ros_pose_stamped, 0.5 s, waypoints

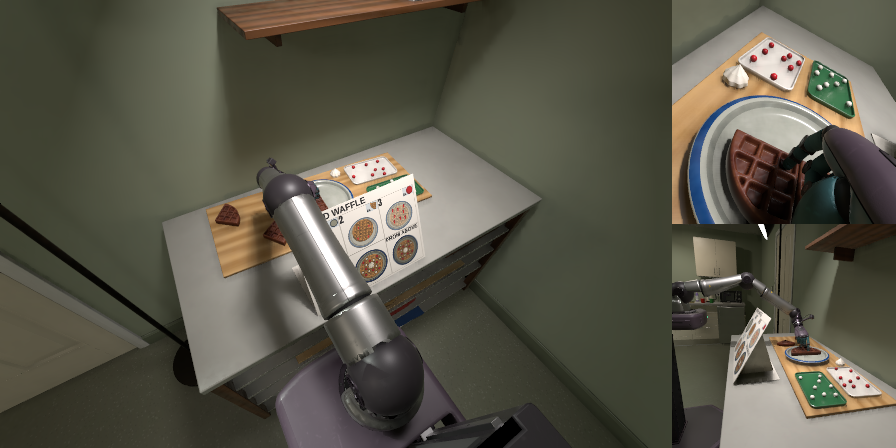R 737 -164 44, 18 -11 -98, -13 -99 9, 44, tips 15 7 124, 15 87 125, 7 45 64, -10 42 57, -22 41 51. Base. Camera 11 116 806, 56 -32 -76, -49 -87 0
pose: {position: {x: 0.7368, y: -0.1644, z: 0.0443}, orientation: {x: 0.992, y: -0.063, z: 0.092, w: 0.051}}
gripper: {position: 0.0438}
thumb: {thumb_x: 0.0147, thumb_y: 0.0070, thumb_z: 0.1244}
index: {index_x: 0.0150, index_y: 0.0868, index_z: 0.1254}
middle: {middle_x: 0.0067, middle_y: 0.0448, middle_z: 0.0638}
ring: {ring_x: -0.0098, ring_y: 0.0424, ring_z: 0.0567}
little: {little_x: -0.0217, little_y: 0.0410, little_z: 0.0515}
base: {forward: 0.0000, left: 0.0000, turn_left: 0.000}

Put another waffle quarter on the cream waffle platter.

pose: {position: {x: 0.7238, y: -0.1410, z: 0.0725}, orientation: {x: 0.993, y: -0.063, z: 0.092, w: 0.050}}
gripper: {position: 0.0447}
thumb: {thumb_x: 0.0147, thumb_y: 0.0061, thumb_z: 0.1243}
index: {index_x: 0.0150, index_y: 0.0872, index_z: 0.1254}
middle: {middle_x: 0.0067, middle_y: 0.0437, middle_z: 0.0712}
ring: {ring_x: -0.0098, ring_y: 0.0398, ring_z: 0.0618}
little: {little_x: -0.0207, little_y: 0.0391, little_z: 0.0565}
base: {forward: 0.0004, left: -0.0005, turn_left: 0.001}
